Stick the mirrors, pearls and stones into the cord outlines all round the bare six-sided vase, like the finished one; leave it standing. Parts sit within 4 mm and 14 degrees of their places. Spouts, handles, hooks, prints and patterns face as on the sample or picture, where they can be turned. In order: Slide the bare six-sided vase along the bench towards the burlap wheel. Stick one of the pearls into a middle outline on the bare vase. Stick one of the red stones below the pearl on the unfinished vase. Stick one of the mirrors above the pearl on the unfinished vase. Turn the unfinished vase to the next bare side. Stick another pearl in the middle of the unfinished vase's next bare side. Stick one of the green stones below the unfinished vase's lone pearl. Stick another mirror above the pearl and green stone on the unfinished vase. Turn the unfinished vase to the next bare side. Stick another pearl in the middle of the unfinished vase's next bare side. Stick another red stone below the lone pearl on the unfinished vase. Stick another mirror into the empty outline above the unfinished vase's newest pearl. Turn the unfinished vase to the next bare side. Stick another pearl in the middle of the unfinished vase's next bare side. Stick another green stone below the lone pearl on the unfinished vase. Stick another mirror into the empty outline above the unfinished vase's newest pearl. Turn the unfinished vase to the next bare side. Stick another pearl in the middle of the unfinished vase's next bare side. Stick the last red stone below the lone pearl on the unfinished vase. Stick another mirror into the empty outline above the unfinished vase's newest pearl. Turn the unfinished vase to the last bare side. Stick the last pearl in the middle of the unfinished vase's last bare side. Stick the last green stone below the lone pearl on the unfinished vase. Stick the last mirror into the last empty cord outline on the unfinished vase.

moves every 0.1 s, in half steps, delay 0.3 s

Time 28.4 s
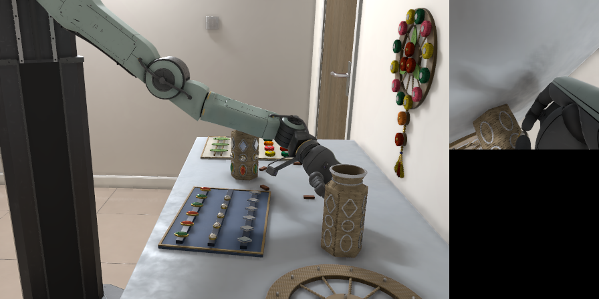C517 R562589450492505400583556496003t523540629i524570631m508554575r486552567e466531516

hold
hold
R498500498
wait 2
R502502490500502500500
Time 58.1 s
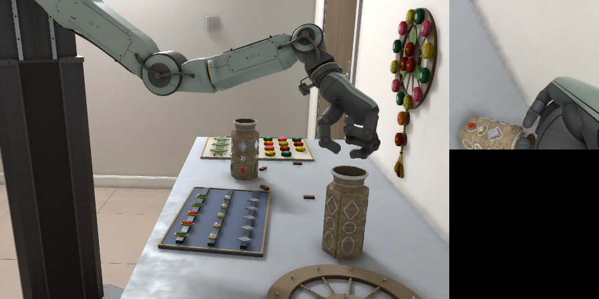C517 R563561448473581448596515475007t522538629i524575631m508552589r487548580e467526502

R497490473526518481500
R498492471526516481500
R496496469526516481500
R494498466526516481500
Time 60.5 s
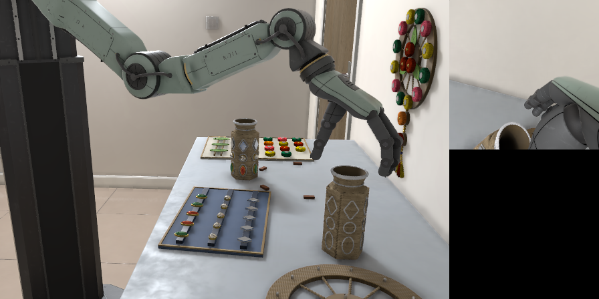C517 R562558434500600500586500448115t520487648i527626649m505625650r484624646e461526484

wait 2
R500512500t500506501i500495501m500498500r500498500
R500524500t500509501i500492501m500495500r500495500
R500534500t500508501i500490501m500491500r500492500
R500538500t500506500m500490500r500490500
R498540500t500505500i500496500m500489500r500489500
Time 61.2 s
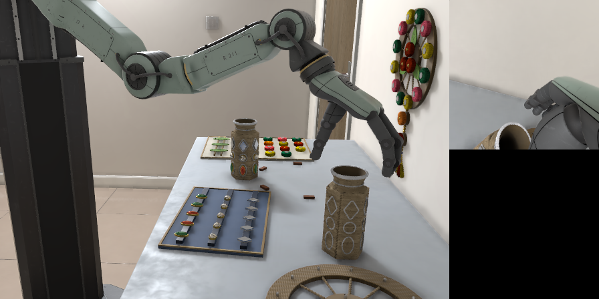C517 R562561434500600500586500448110t520493648i527620650m505623650r484624645e460526484

R498538500t499505500i500496500m500495500r500495500
R500534500t499505500m500495500r500495500
R500528502i500497500
R500516502t500504500i500499500m500498500r500498500
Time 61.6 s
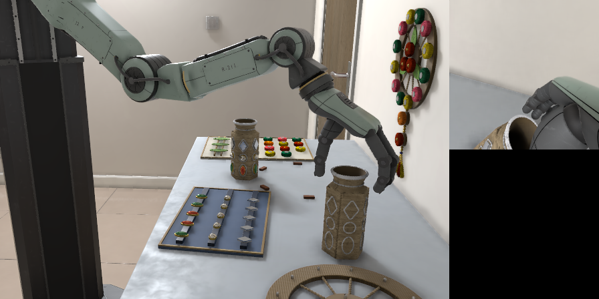C517 R561569434500600500586500448093t520500649i527612650m505611650r484612645e459528485

Rt500501500
Rt500501500
Rt500502500m500498500r500498500
Rt500505500i500496500m500495500r500495500
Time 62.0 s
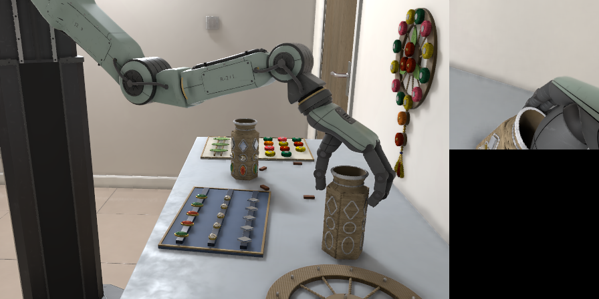C517 R561573434500600500586500448086t519504649i527610650m505609650r484609645e458529486

Rt500508500i500493500m500492500r500492500
Rt500510500i500490500m500490500r500490500
Rt500504500i500490500m500495500r500495500
Rt500498500i500496500m500500501r500495500
Rt500501500i500501500m500499500
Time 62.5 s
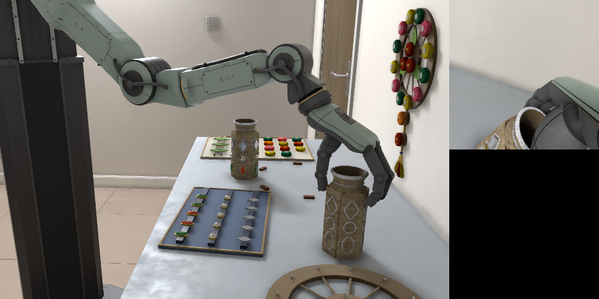C517 R561573434500600500586500448074t519510649i527605650m505602650r484603645e458529486

Rt500507500i500499500m500497500
R498500500t501512500i500495500m500496499
Rt501512499i500493499m500495499
R500500500500504500500t500512499i500491499m500494499r500499500
R499498504500514500500m500493499r500498500
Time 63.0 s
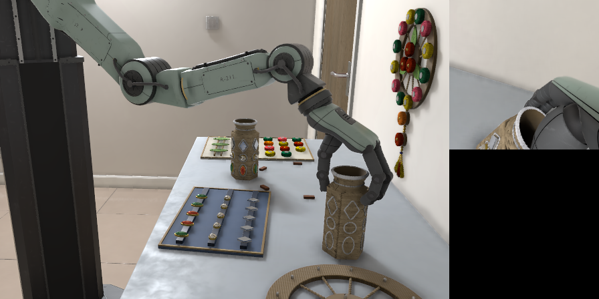C517 R561573434500600500586500448069t520513649i527601650m505600650r484596645e458529486

R498496508500528500500
R498496508500544500500
R500496502500558500500
R502496500498566500500
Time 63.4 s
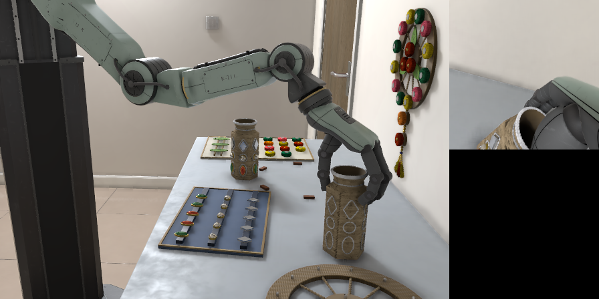C517 R561573435500600500579500439067t519513649i527600650m505600650r484595645e459530487

R504494501498568500500
R502494500498562500500
R502494498498556500500t503513499i500494500m500495499
R502496498498550500500
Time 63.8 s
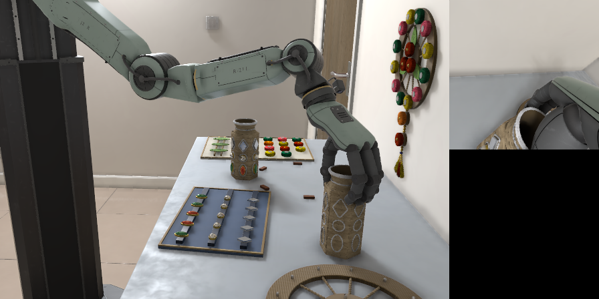C517 R561573435500600501543501410067t518513649i527599650m505599650r484594645e465525492

R501496504498544500500
R498498508498536502500
R499500506498520502500
Rt501510500
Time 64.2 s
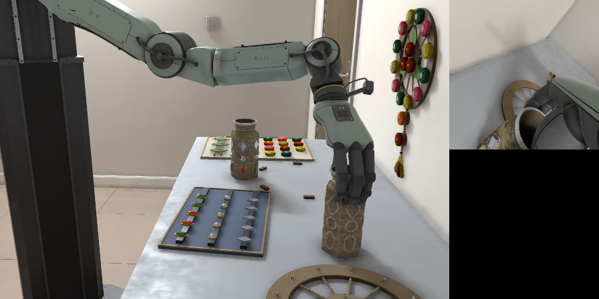C517 R561573436500600501502501400067t519513649i527600650m505600650r484594645e474512493

R500502502500502500500t500504500i500497500m500498500
Rt499500500i500501500m500501500
Rt500499500r500501500
Rr500502500
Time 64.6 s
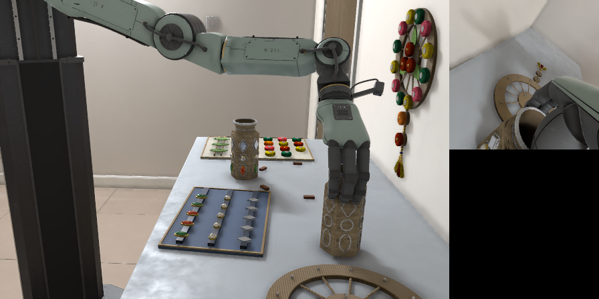C517 R561573436500600500496500400069t520512649i527600650m505600650r484594645e477505494

R500500500t500499500i500501500m500501500
Rt500497500i500502500m500502500r500503500
Rt500493500i500506500m500506500r500507500
Rt500492500i500507500m500507500r500513500
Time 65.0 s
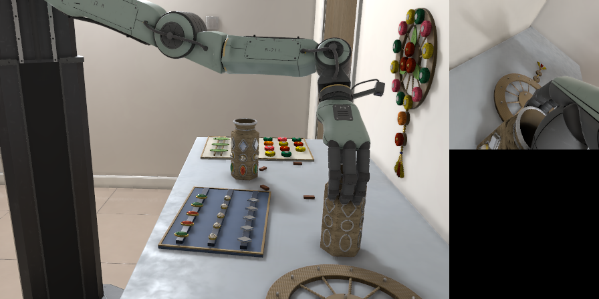C517 R561573436500600500496500400071t519512649i527602650m505602650r484596645e477504494

Ri500504500m500505500
Rt500498500
hold
Rt500499500i500501500r500501500
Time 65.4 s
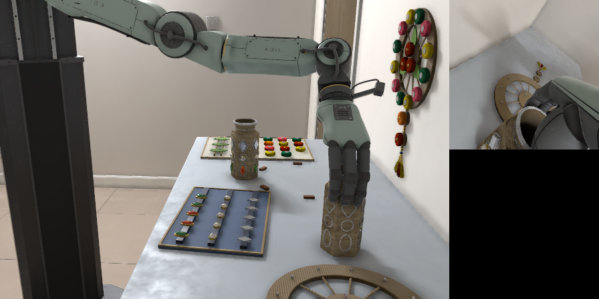C517 R561573436500600500496500400086t519504649i527609650m505609650r484608646e477504494

R498488500t500496500i500505500m500504500r500504500
R500472500t500493500i500507500m500507500r500507500
R500450500
R500432500
R498440500
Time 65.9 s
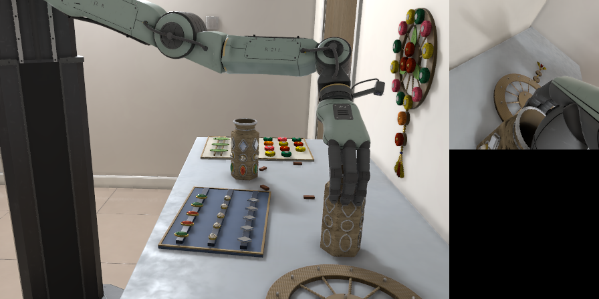C517 R561571436500600500496500400092t519501649i528612650m505612650r484612646e477506494

R498456500
R500476500
hold
hold
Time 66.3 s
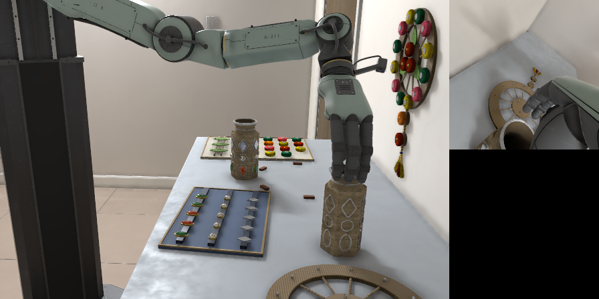C517 R561559436500600500496500400101t519496649i528616650m505616650r484616646e477506494

hold
Ri499501500m500496499r500499500
Rt501497500i497504500m500477493r500483499
Rt500494499i494507499m501449474r501453485
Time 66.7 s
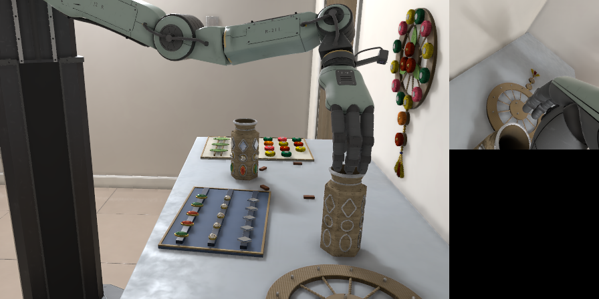C517 R561557436500600500496500400101t519496649i528616650m505616650r484616646e477506494

Rt500492499i493507498m502448453r502439457
Rt500494499m503466454r503455441
Rr502481458
Ri500501500m501497491
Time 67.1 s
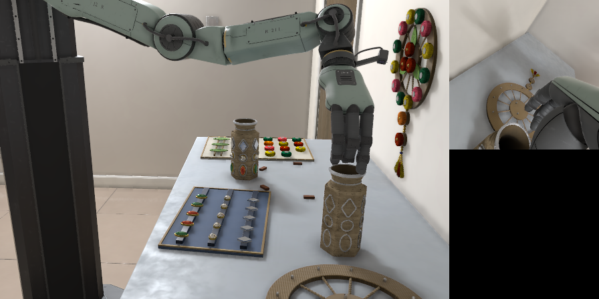C517 R561557436500600500496500400084t519488648i520624649m507559611r485556614e477506494

Rm500499493r500500493
Rr500501495
Rr500501496
R498500502500498500500t500507501i500493501
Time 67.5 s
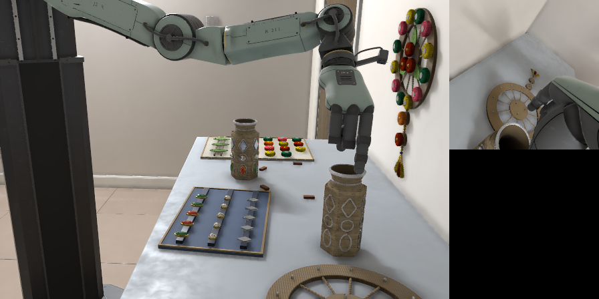C517 R561557436500600500496500400083t519487647i520625648m508553591r487548582e477506494

R488500508500492500500t500510501i500489501
R478500516500486500500t500512501i500488501
R471500523500480498500t500511500i500490500
R466498526502478498500t500510500i500490500
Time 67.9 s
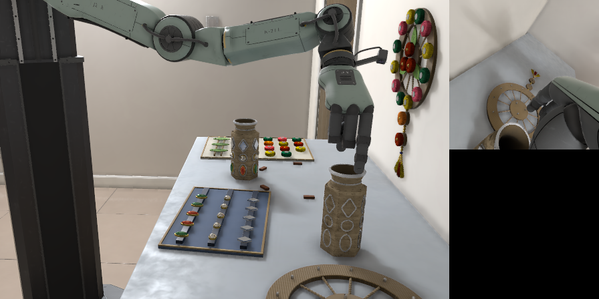C517 R560557437500600500498500400072t520494648i520618649m508552589r487548580e475509494

R464500527502476500500t500510500i500490499
R461502531500472500500t500509496i500490493
R456504536502468500500t501510489i501490487
R452508537502466500500t502510484i502491484
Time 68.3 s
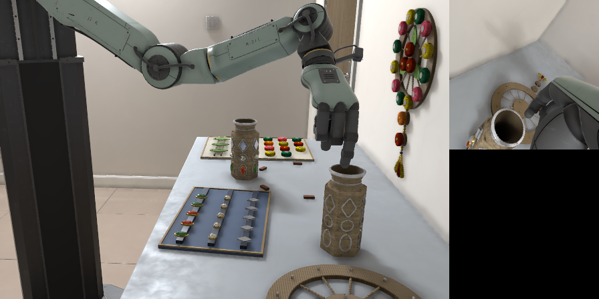C517 R554556442501600500515500401052t520507649i520604649m508552589r487548580e466526497

R452512537502464498500t501506487i502491488
R452518535502464498500t501506490i501491494
R454522536502464500500t501508495i501491498
R456528534502464500500t500510498i501490500
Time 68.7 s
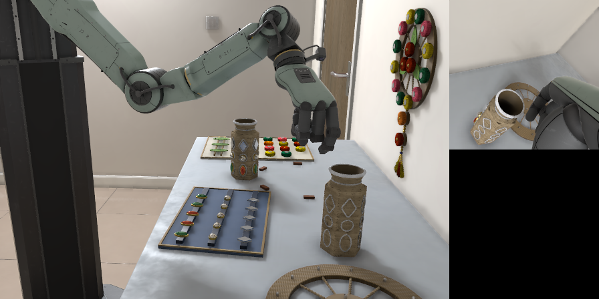C517 R543558451502600501540500408031t522520633i522589632m508552589r487548580e454540501

R459532533502464498500t500509499i500495500
R459536533502464498500t500506500i500495500
R459540533502464500500t500506500i500496500
R461544531502464500500t500499500i500499500
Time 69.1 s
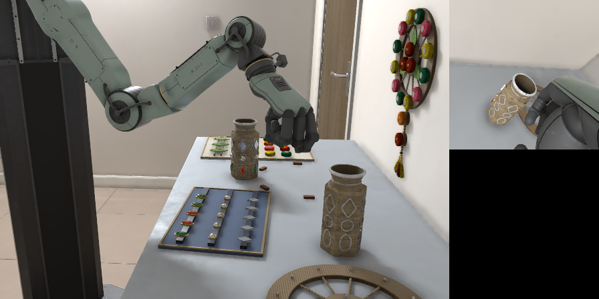C517 R532565459502600502566500425014t522532629i523578630m508552589r487548580e441551503

R462544529502464498500t501499499i501496499m500500499r500500499
R461544531502464498500t500498500i500499500m500500501r501500500
R461544531502464498500t500503500m500500501r500500501
R459544531502464498500t500504500
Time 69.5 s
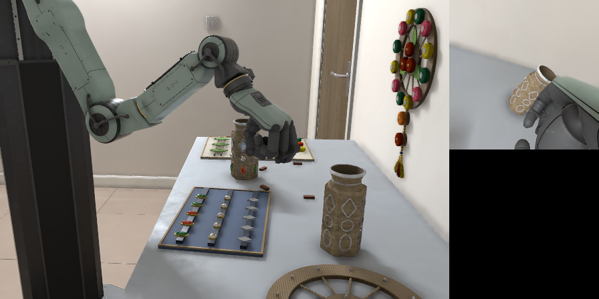C517 R525573465502600503583500444012t522533628i524576630m508552589r487548580e428559506

R462544529502464498500t500501500i500499500r499500500
R462546529502464498500t501503499i501496498m500500498r500500498
R461544531502464498500t500501500i500499500m500501500r500500499
R461544531502466500500i500499500
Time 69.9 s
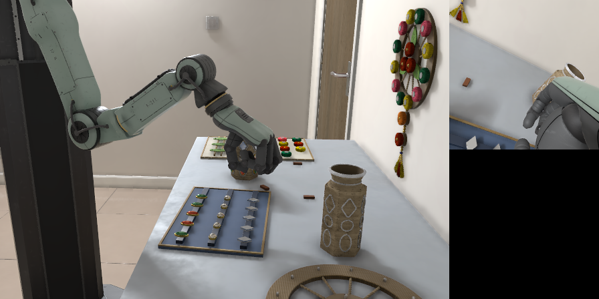C517 R516583472502600505595500469008t522536628i524575631m508552590r486548580e416564509

R461544531502466500500t499501501i499502501m500500501r500500501
R466538526502468498500t500501500i500501500
R473530521502474498500
R483520513502484500500
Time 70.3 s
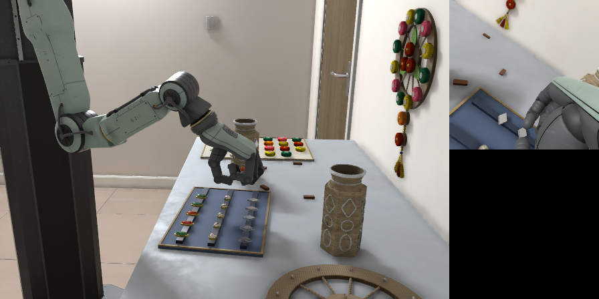C517 R507593479501600506600499495007t522537629i524574630m508553589r486548579e406566512

hold
hold
R500500500
hold
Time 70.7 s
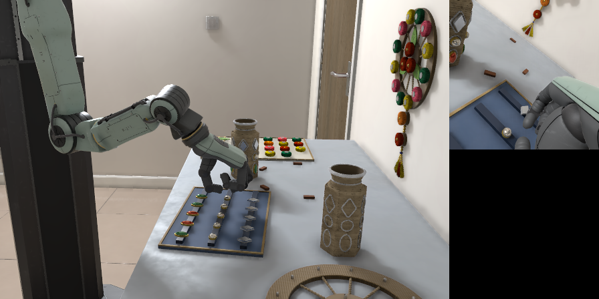C517 R504597483501600507600498509006t522538628i524574630m508552589r486548580e403567514

R500502508
R504506519
R506514524
R504522521
R501524515
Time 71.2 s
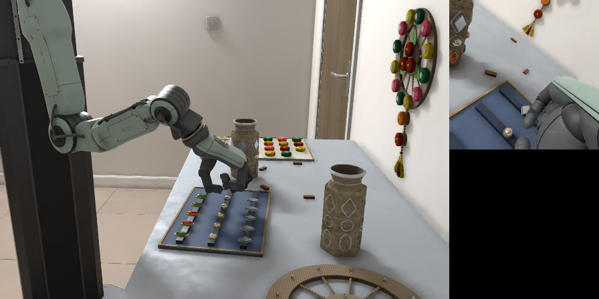C517 R504598484501600507600498508006t522538628i524574630m508552589r486548580e403567514

R501520506
R500512502
hold
hold
